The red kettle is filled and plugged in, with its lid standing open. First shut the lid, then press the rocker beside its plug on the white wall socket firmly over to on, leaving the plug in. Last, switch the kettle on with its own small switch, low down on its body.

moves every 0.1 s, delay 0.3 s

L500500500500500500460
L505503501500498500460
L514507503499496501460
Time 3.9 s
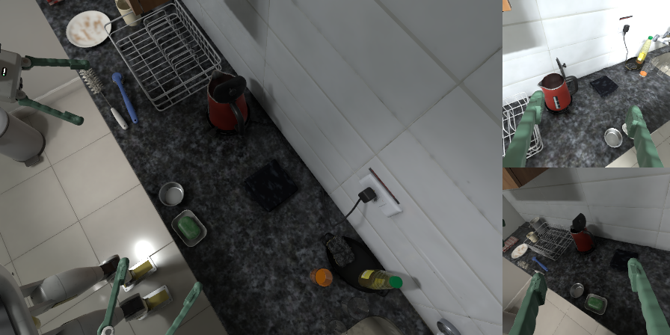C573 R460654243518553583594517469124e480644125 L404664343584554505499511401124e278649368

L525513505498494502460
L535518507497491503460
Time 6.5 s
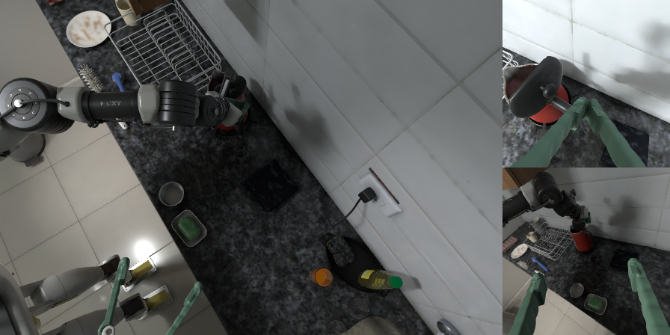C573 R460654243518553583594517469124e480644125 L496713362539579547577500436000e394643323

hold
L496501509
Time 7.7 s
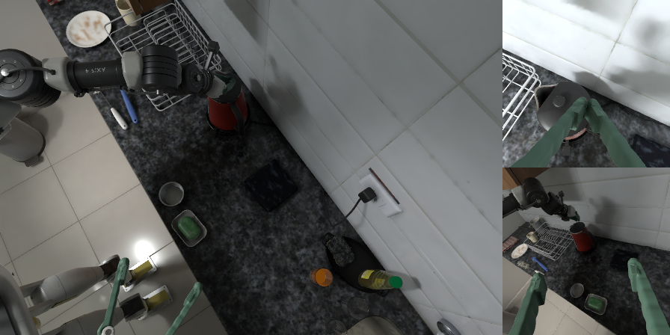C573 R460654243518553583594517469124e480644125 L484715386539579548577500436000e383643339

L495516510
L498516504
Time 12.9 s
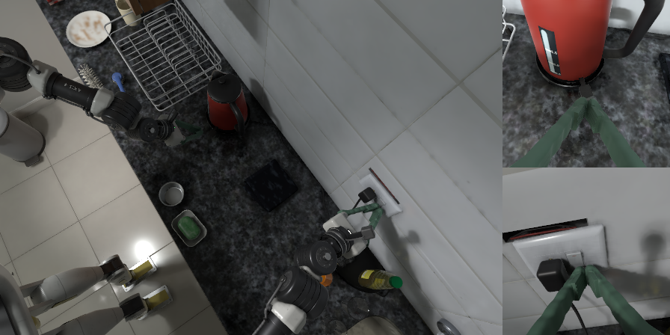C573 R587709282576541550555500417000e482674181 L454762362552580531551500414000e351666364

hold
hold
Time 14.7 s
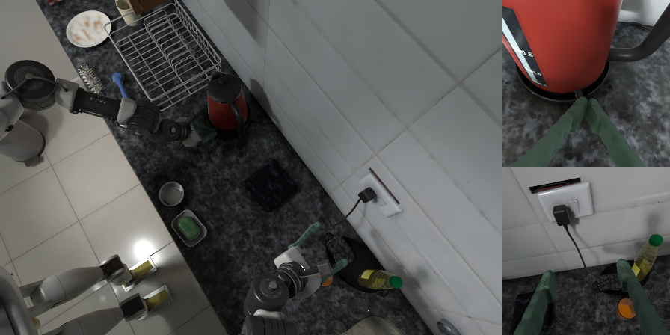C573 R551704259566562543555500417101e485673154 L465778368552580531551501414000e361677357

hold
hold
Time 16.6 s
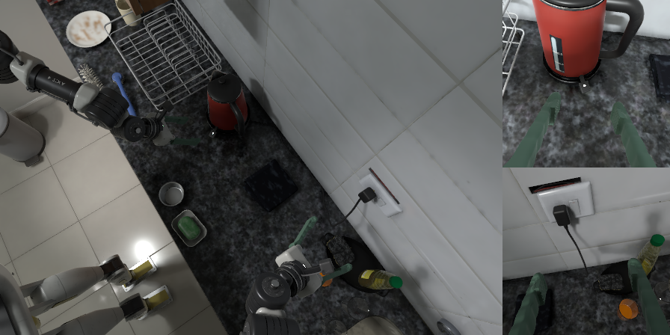C573 R551704259565562544555500417124e485672154 L447750358552579531550500414086e345660367

hold
L500500500
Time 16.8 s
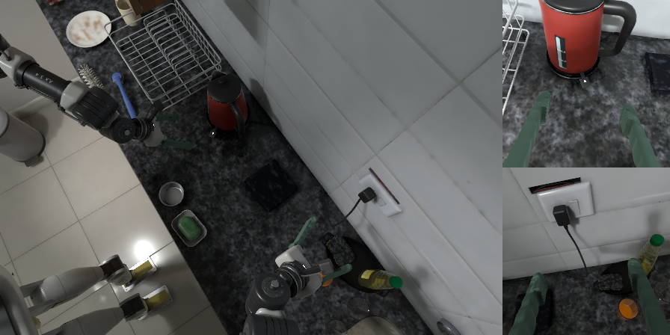C573 R551704259565562544555500417124e485672154 L442745355552579531550500414114e343656368

hold
hold
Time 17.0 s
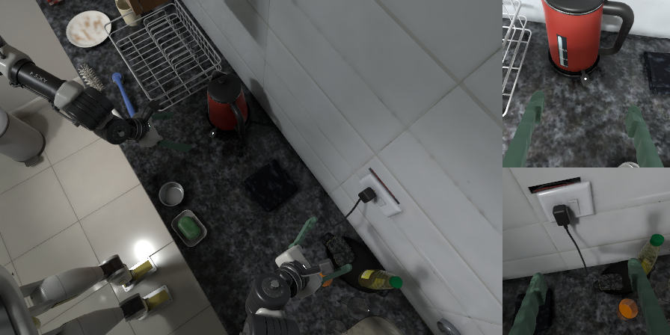C573 R551704259565562544555500417124e485672154 L441743355552580531550501414124e342655368

hold
hold
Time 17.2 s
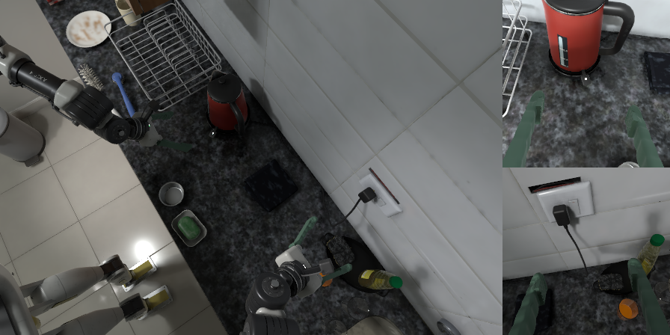C573 R551704259565562544555500417124e485672154 L441744355552580531550501414124e342655368

hold
hold
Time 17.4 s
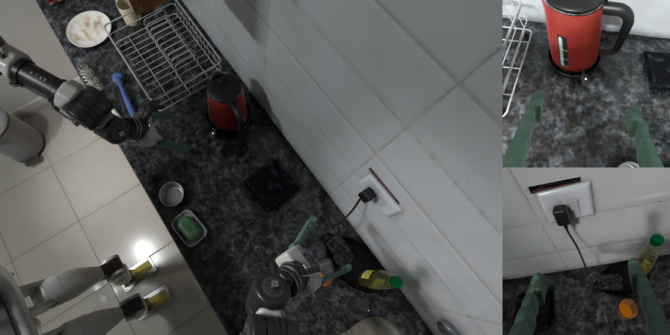C573 R551704259565562544555500417124e485672154 L441743355552580531550501414124e342655368

hold
hold
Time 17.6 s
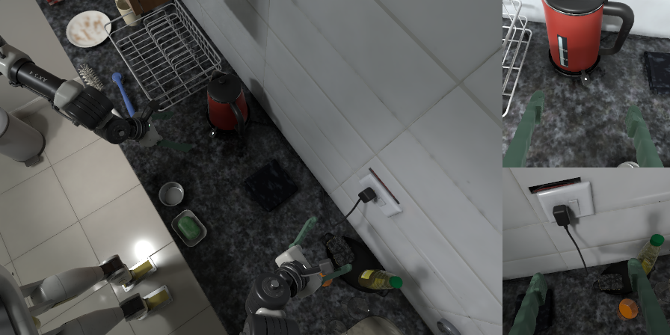C573 R551704259565562544555500417124e485672154 L441743355552580531550501414124e342655368

hold
hold
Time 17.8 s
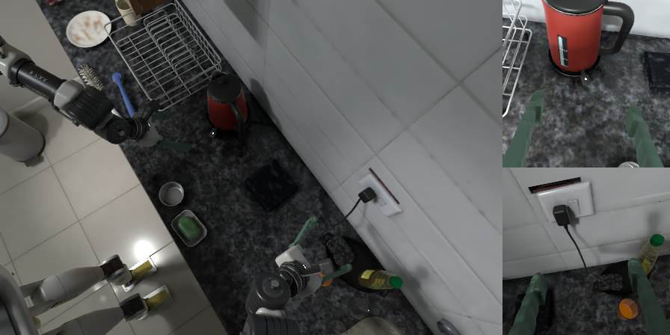C573 R551704259565562544555500417124e485672154 L441743355552580531550501414124e342655368

done
